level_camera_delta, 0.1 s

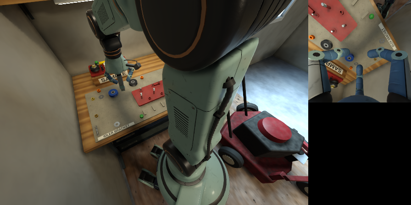R -150 388 399, 0 100 -1, -69 -1 -73, 45, tips 0 -34 137, 25 14 133, -25 14 133. Base. Camera 574, 0 80 60, 100 0 0

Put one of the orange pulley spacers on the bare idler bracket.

R509521542501508499477t500512498i485491491m515491491 B500500500
